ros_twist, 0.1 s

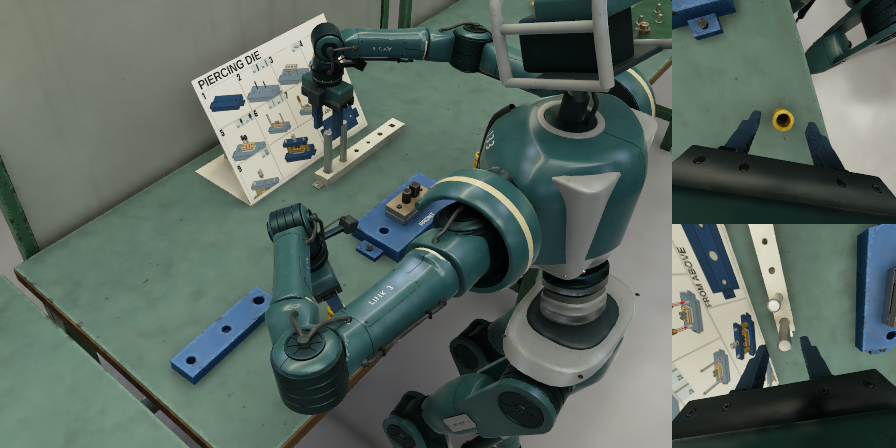R 569 -60 965, 0 0 -100, -100 1 0, 44. L 261 278 917, -17 -29 -94, -86 51 0, 63. Base. Camera -256 884 1834, 47 -56 -68, -76 -65 0

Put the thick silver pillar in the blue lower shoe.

right_twist: {linear: {x: 0.002, y: -0.001, z: -0.096}, angular: {x: 0.00, y: 0.00, z: 0.00}}
right_gripper: {position: 0.044}
left_twist: {linear: {x: 0.000, y: 0.000, z: 0.000}, angular: {x: 0.00, y: 0.00, z: 0.00}}
left_gripper: {position: 0.063}
cmd_vel: {linear: {x: 0.000, y: 0.000}, angular: {z: 0.00}}
